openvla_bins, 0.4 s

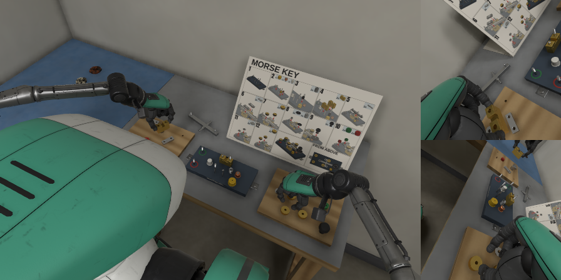R 224 180 862, -1 65 76, -77 -49 41, 10, tips 16 29 124, 15 65 125, 6 43 74, -10 40 66, -21 39 59. L -159 -53 995, -1 64 77, -81 44 -38, 23, tips 15 -20 124, 14 -73 125, 6 -45 63, -10 -43 56, -22 -42 51. Base. Camera 849, 1 -64 -77

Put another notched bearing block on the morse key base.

128 128 128 128 128 128 28 128 128 128 128 128 128 128 128 128 128 128 128 128 128 128 159 145 115 127 162 169 22 128 128 128 128 128 128 128 128 128 128 128 128 128 128 128 128 128 128
